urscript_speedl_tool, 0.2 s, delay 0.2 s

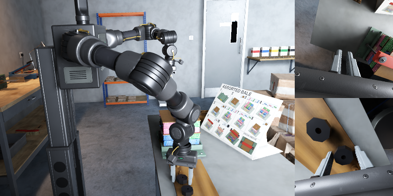R 115 559 808, 0 100 0, -95 0 32, 54. L 130 322 1463, 1 100 0, 23 -1 -97, 13. Base. Camera 583, -1 27 96, 100 3 0

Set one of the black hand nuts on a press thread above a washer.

speedl(in_tool([0.000, 0.000, 0.000, 0.00, 0.00, 0.00]), a=5) # right
rq_move(223) # right
speedl(in_tool([0.000, 0.000, 0.000, 0.00, 0.00, 0.00]), a=5) # left
rq_move(224) # left
set_base([0.000, 0.000, 0.00])
